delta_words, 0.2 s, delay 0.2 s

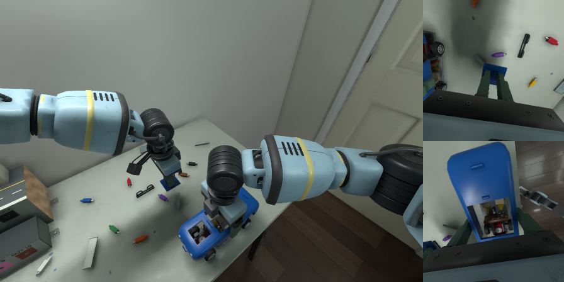R 26 495 239, 0 100 1, 62 1 -79, 90. L -132 483 355, 0 100 1, -61 -1 79, 16. Base. Head 0 42. Camera 574, 0 67 74, 100 0 0

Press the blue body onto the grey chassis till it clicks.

R down 8 tipaway 0 close 10 L right 0 close 16 B500500500
